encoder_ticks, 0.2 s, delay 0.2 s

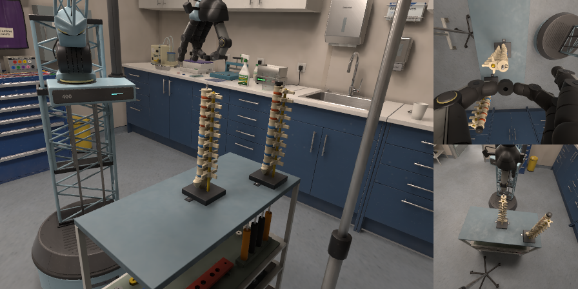R joints 6 34 51 80 -26 79 -149, 699 316 475, -1 0 -100, -97 -25 1, 25, tips 0 -25 158, 30 95 176, 0 23 159, -30 95 177. Torso joints 570. Camera 1521 -141 557, -79 49 -36, 50 86 6
2113,2437,2627,2957,1749,2943,351,25,0,-25,158,30,95,176,0,23,159,-30,95,177,570

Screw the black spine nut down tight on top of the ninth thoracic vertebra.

2122,2451,2622,2973,1744,2912,346,10,0,-22,156,30,95,176,0,18,158,-30,95,177,571
